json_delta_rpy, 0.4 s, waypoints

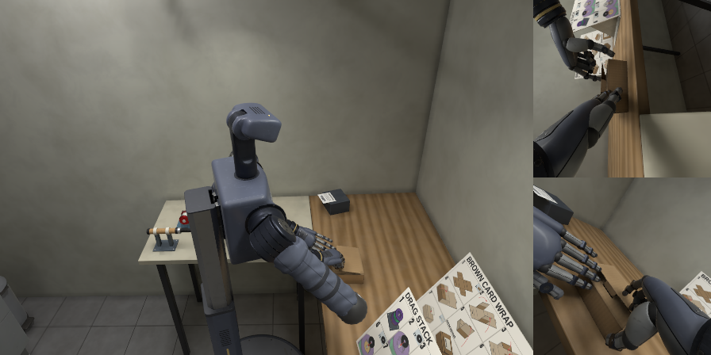R 376 22 71, 31 7 -95, 93 20 32, 51, tips 15 2 124, 15 92 125, 7 44 74, -10 41 66, -21 39 59. L 374 200 29, 68 16 -72, -36 92 -13, 30, tips 56 -104 74, 26 -143 97, 4 -153 102, -18 -145 97, -40 -123 85. Base. Camera -97 -982 1192, 18 83 -52, 97 -25 -6

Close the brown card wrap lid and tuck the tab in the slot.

{"right": {"position": {"x": 0.9, "y": -0.1, "z": -2.8}, "rotation": {"roll": 0.0, "pitch": 0.1, "yaw": 0.0}, "thumb": {"thumb_x": 0.1, "thumb_y": 0.1, "thumb_z": 0.0}, "index": {"index_x": -0.5, "index_y": 0.1, "index_z": 0.2}, "middle": {"middle_x": 0.0, "middle_y": -0.1, "middle_z": 0.0}, "ring": {"ring_x": -0.1, "ring_y": -0.7, "ring_z": -0.4}, "little": {"little_x": 0.4, "little_y": 0.1, "little_z": -0.3}}, "left": {"position": {"x": -0.8, "y": 3.3, "z": -6.7}, "rotation": {"roll": 2.1, "pitch": 1.3, "yaw": 0.2}, "grip": 0.15, "thumb": {"thumb_x": 0.1, "thumb_y": 0.1, "thumb_z": 0.0}, "index": {"index_x": -3.0, "index_y": 3.0, "index_z": 3.4}, "middle": {"middle_x": 13.0, "middle_y": 12.2, "middle_z": 10.4}, "ring": {"ring_x": 0.1, "ring_y": 0.9, "ring_z": -0.2}, "little": {"little_x": 0.0, "little_y": -0.1, "little_z": -0.1}}, "base": {"forward": -0.1, "left": 0.0, "turn_left": 0.0}}
